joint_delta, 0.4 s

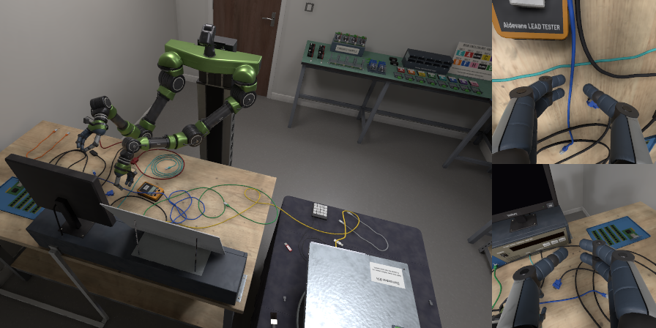R joints 26 40 116 48 -97 91, 690 -410 1140, 82 -26 -50, -30 -95 0, 17, tips 0 -18 145, 12 17 147, -12 16 147. L joints -43 56 52 -24 -65 -150, 678 -260 902, 16 -3 -99, 96 -24 16, 27, tips 0 22 145, 12 -21 147, -12 -21 147. Torso joints 480. Base. Camera 1512 505 2107, -70 -11 -70, -24 97 8

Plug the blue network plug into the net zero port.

R500500500500500500499i500501500m500500500 L502499471503517509499t500500501i500500499m500501499 B500500500
